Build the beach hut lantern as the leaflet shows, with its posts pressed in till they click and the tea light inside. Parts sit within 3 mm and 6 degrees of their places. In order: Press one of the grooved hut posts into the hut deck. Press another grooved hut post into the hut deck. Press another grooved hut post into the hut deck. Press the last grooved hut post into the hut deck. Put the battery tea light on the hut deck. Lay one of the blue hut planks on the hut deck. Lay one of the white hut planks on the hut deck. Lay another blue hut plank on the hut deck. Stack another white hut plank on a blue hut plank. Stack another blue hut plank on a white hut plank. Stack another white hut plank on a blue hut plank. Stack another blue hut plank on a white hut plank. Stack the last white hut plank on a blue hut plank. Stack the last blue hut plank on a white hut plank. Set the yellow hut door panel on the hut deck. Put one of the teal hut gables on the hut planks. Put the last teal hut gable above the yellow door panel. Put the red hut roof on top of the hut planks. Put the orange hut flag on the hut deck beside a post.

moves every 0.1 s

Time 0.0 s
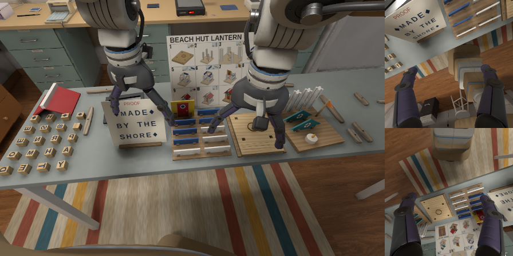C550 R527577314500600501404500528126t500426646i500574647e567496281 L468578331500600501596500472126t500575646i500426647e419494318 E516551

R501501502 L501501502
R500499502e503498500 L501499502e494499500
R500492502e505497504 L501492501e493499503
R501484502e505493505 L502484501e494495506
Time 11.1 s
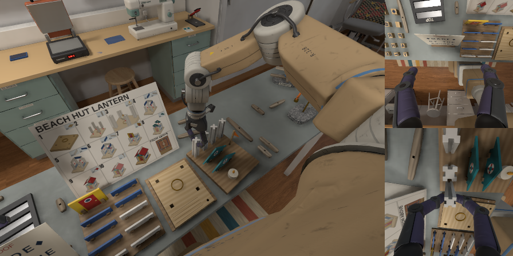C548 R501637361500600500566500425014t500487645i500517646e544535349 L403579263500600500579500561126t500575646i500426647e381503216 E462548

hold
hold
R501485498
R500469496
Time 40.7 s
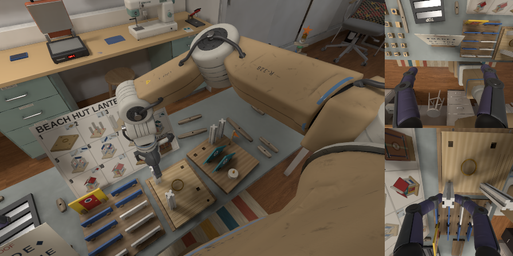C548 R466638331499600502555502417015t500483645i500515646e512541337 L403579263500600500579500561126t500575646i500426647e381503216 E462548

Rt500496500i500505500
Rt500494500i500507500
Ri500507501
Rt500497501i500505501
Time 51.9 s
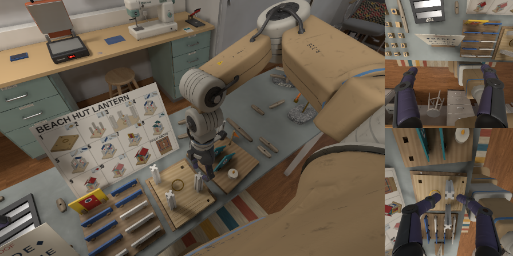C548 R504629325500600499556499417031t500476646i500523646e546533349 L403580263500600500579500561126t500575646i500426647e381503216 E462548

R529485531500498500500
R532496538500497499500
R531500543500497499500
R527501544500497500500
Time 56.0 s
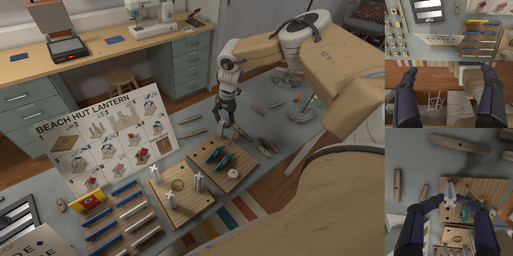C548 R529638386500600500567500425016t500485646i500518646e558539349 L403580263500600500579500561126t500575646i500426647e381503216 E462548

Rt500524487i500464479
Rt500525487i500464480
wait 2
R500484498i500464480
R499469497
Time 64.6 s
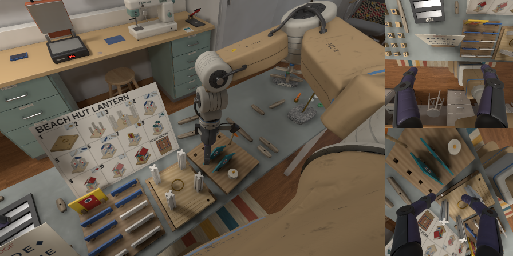C548 R512630342500600499488499401052t500465646i500534646e558535349 L403579263500600500579500561126t500575646i500426647e381503216 E462548

R531514493500528500500
R531513493500529500500
R531513494501528500500
R531514494501528500500
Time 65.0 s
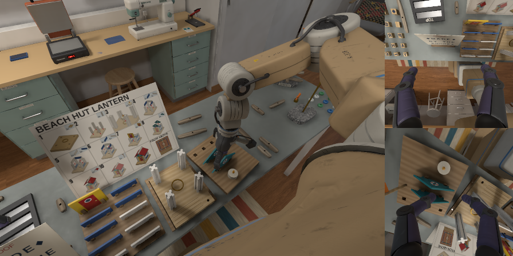C548 R525635340500600500448500414052t500465646i500534646e571540347 L403579264500600500579500561126t500575646i500426647e381503216 E462548

R531516493500527500500
R525520494500518500500
R518523496501510500500
R510516498
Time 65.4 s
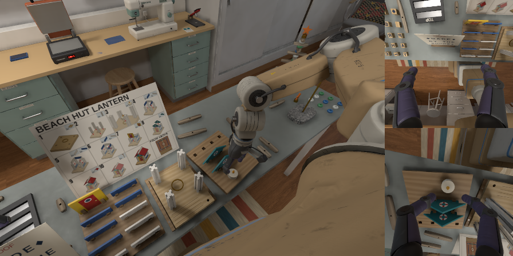C548 R536644338500600500425500434052t500465646i500534646e580544344 L403579264500600500579500561126t500575646i500426647e381503216 E462548

R503505499
R500501499500500500500
R500501499
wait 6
R499501499
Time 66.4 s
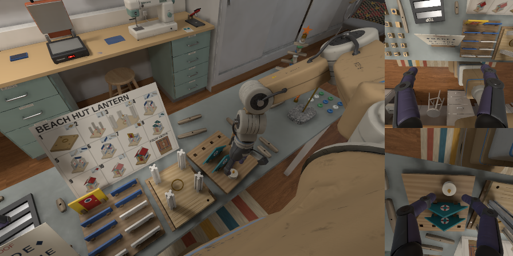C548 R537645338500600500425500434052t500465646i500534646e581545343 L403579264500600500579500561126t500575646i500426647e381503216 E462548

hold
hold
R500500498
hold
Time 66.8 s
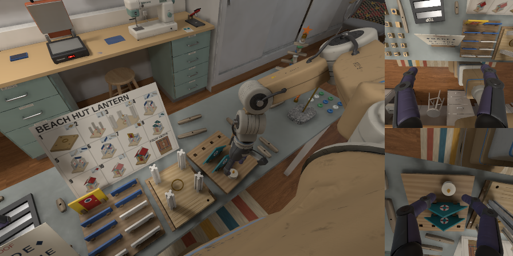C548 R537645338500600500425500434052t500465646i500534646e580545343 L403579264500600500579500561126t500575646i500426647e381503216 E462548

hold
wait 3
R501509500
R501516500
R501519499500500501500
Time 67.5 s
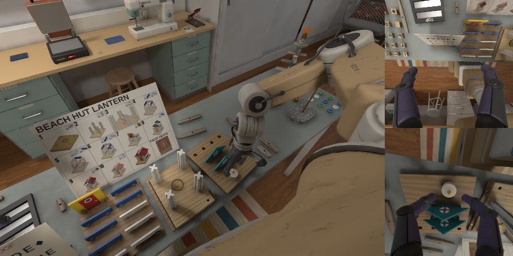C548 R537647338500600500425500434052t500465646i500534646e580546344 L403579264500600500579500561126t500575646i500426647e381503216 E462548

R501519499t500505500i500495500e493506501
R501518499
R500516499t500505500i500495500
R500511498t500505500i500495500
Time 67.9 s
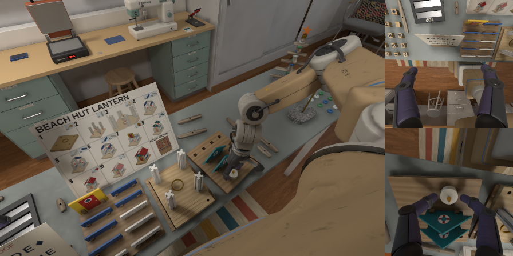C548 R537655338500600500425500434045t500469646i500531647e577550344 L403579264500600500579500561126t500575646i500426647e381503216 E462548

Rt500505500i500495500
Rt500505500i500495500
Rt500505500i500495500
Rt500501500i500499500
Rt500505499i500492498
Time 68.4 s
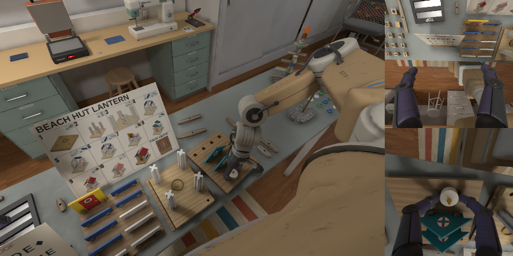C548 R537657338500600500425500434035t500475646i500526647e577550344 L403579264500600500579500561126t500575646i500426647e381503216 E462548

Rt500509497i500486496
Rt500511496i500483494
Ri500484495
Rt500512497i500483495
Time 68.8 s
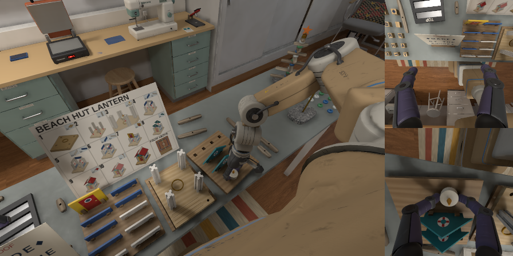C548 R537657338500600500425500434032t500476646i500525646e577550344 L403579264500600500579500561126t500575646i500426647e381503216 E462548

hold
R500498500
R498484500
R494468501
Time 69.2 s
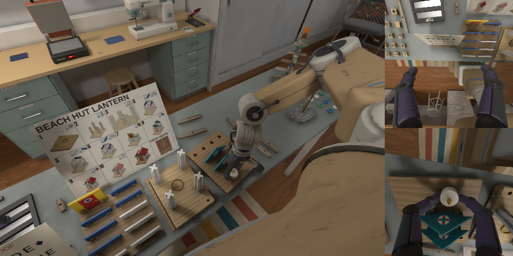C548 R537654338499600500425500434032t500476646i500525646e578549344 L403579264500600500579500561126t500575646i500426647e381503216 E462548

R487457503
R478455504500501499500
R466460505500502499500
R456468505500503499500e458482513
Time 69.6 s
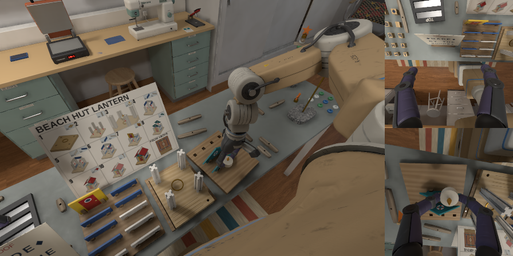C548 R529637340499600501424500435032t500476646i500525646e573541346 L403579264500600500579500561126t500575646i500426647e381503216 E462548

R451475501499504500500e450483512
R449481495500504500500e448486508
R448488488500504500500e444486503
R449498483500504500500e443492500
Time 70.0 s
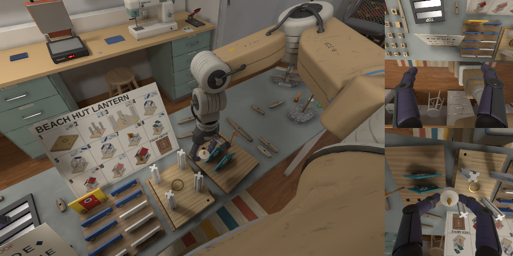C548 R505626339500600500420500440032t500476646i500525646e551534350 L403579264500600500579500561126t500575646i500426647e381503216 E462548

R458517481500503500500e450509495
R467535481500502501500e460522493
R474546483500502501500e466533490
R478548484500502501500e473537488
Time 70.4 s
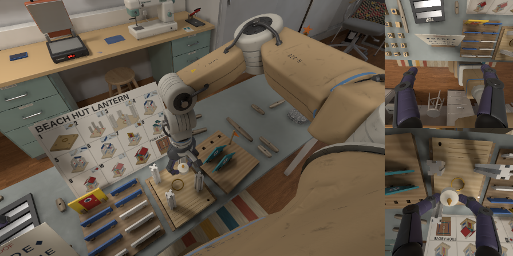C548 R489639331500600500418500443032t500476646i500525646e532542347 L403579263500600500579500561126t500575646i500426647e381503216 E462548

R486543488
R493537492
R498522496501500501500
hold
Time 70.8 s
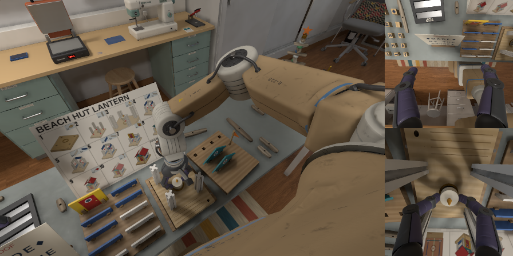C548 R484654328500600500417500444032t500476646i500525646e526554342 L403580263500600500579500561126t500575646i500426647e381503216 E462548

hold
hold
R501501499
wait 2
R501501499
hold
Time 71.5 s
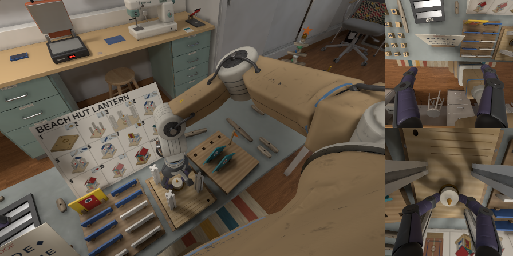C548 R485654327499600500417500444032t500476646i500525646e526554342 L403580263500600500579500561126t500575646i500426647e381503216 E462548

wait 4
R501501500
R502502500501500501500
hold
R501503499
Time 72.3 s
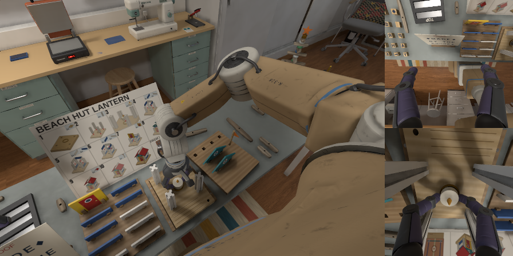C548 R485655328499600501417499444032t500476646i500525646e527554343 L403580263500600500579500561126t500575646i500426647e381503216 E462548

R500504500
R500505500
R501504499
R501503499
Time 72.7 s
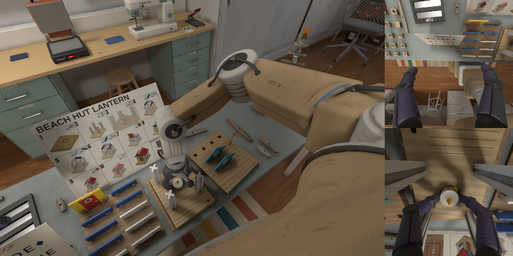C548 R485656328499600501417499444032t500476646i500525646e527555342 L403580263500600500579500561126t500575646i500426647e381503216 E462548

R501503499
hold
R501500499
hold
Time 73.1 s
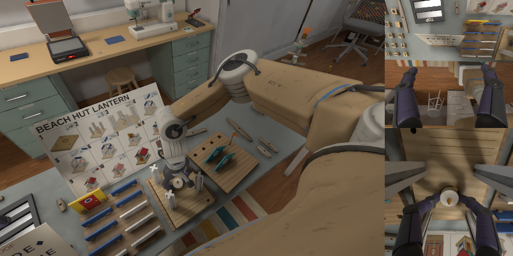C548 R485656328499600501417499444032t500476646i500525646e527556342 L403580263500600500579500561126t500575646i500426647e381503216 E462548

hold
hold
hold
hold
Rt500506498i500490498
